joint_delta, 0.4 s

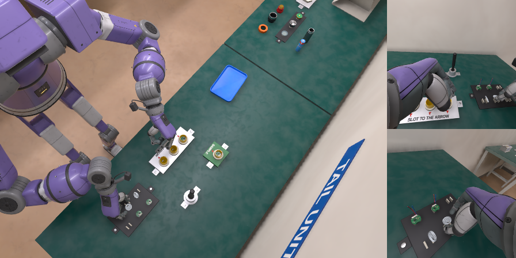R joints 55 25 -51 107 8 -104 113, 495 -109 36, 16 26 -95, 50 -85 -15, 18, tips 15 24 124, 16 70 125, 7 43 72, -10 40 64. L joints 38 48 -29 128 34 -59 74, 467 107 137, 11 -61 -78, -98 -17 0, 0, tips 21 -44 81, 17 -48 124, 6 -43 75, -10 -40 66. Torso joints 452. Base. Camera 730 -87 1128, -20 32 -93, 78 62 5

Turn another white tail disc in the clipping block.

R483410489447341395648501t500501500i500501500m500500502r500500502 L499500500499500502500500t500500500i500500500m500501500r500500500 B500500500
